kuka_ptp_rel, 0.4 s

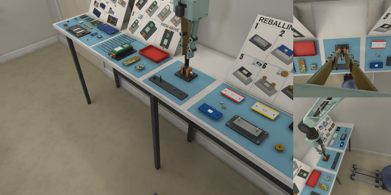R joints -10 65 62 0 53 21, 1022 181 130, 0 0 -100, -19 -98 0, 27. Torso joints 280. Base. Camera 338 -377 640, 46 59 -66, 75 -66 -6

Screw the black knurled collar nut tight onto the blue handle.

PTP_REL {A1 0.01, A2 -0.01, A3 0.04, A4 0.02, A5 -0.05, A6 -33.18}
